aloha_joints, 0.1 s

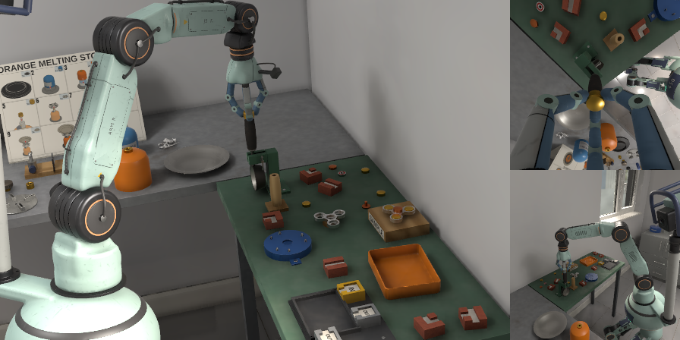R joints 18 13 79 3 77 -167, 475 -150 230, 0 -1 -100, -85 52 0, 21, tips 0 -19 145, 18 8 146, -15 9 144. Torso joints 148. Base. Camera -1300 -1098 1050, 79 42 -44, 43 -90 -9
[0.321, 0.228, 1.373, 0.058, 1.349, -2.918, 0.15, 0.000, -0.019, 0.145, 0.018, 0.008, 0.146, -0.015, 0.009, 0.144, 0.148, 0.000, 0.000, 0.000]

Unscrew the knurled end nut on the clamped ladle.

[0.321, 0.228, 1.371, 0.058, 1.352, -2.861, 0.05, 0.000, -0.017, 0.144, 0.015, 0.006, 0.144, -0.013, 0.008, 0.143, 0.148, 0.000, 0.000, 0.000]
